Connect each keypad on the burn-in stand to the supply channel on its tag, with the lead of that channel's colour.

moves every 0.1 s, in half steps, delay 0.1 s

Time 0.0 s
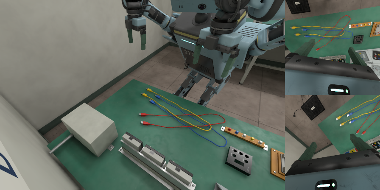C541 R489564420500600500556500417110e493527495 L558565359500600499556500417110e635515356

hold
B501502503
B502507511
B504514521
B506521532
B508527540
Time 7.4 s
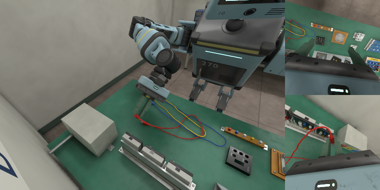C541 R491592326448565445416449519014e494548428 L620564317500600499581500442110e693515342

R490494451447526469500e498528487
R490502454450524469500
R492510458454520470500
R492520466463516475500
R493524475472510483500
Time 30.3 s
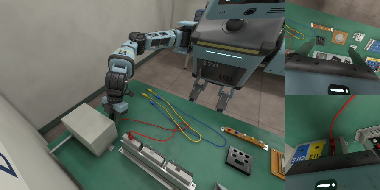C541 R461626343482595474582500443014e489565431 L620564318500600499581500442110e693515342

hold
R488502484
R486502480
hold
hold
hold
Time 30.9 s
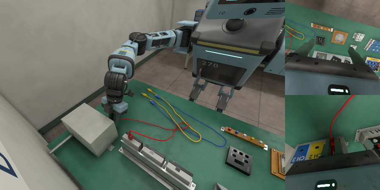C541 R461626343483595476582500442014e489565430 L620564318500600499581500442110e693515342

R491502486
R495502493
R498502499
R502502501
hold
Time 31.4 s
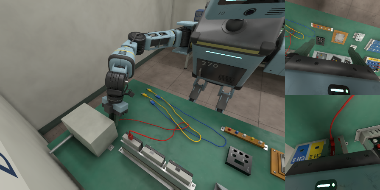C541 R461626343482595474582500442014e488564432 L620564317500600499581500442110e693515342

R502502501
hold
hold
R503502503499500502520
hold
hold
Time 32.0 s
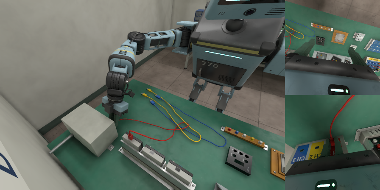C541 R461626343481594473582500442021e488564433 L620565317500600499581500442110e693515342

hold
R502492501
R505476507
R515454519501508498500
R532432539502524494500
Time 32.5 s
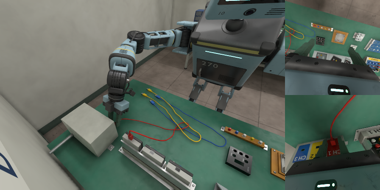C541 R462624344481594472582500442034e487563434 L620565317500600499581500442110e693515342

R546424557505540491500
R554438566505550491500
R560458568505558491500e497458540
R560474571507562492500
R560486571507562495500
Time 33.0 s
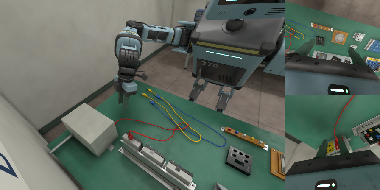C541 R474608358478596483555498416034e485552445 L620565317500600499581500442110e693515342

R561496573505562497500
R558504570504562498500
R558512570504564501500
R555520567505564504500e501488511
R554528566505564504500e502488507
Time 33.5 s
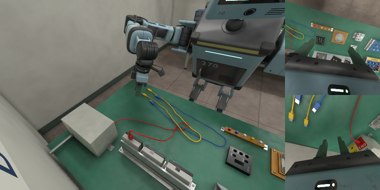C541 R490606377475597501499500400034e485547452 L620565317500600499581500442110e693515342

R547536562503560505500e500498503
R539544558503558508500
R529550549502550510500
R516550536502536507500
R506540521502522504500
